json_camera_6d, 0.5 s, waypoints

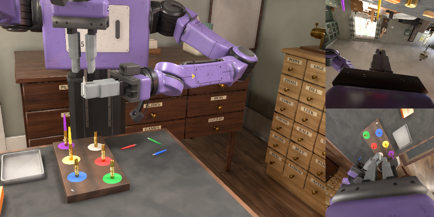R -154 -84 615, -5 93 36, -100 -3 -5, 18. L -149 -37 639, -79 16 -60, 62 31 -72, 4. Camera 1179, 5 -93 -36
{"right": {"position": [-0.154, -0.084, 0.615], "rotation": [0.032, 0.363, -0.931, -0.998, -0.035, -0.048], "gripper": 0.018}, "left": {"position": [-0.149, -0.037, 0.639], "rotation": [-0.071, 0.937, 0.343, 0.615, 0.312, -0.724], "gripper": 0.004}}

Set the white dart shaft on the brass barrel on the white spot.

{"right": {"position": [-0.155, -0.066, 0.623], "rotation": [0.610, 0.315, -0.727, -0.791, 0.184, -0.584], "gripper": 0.015}, "left": {"position": [-0.149, -0.037, 0.639], "rotation": [-0.071, 0.937, 0.343, 0.615, 0.312, -0.724], "gripper": 0.000}}
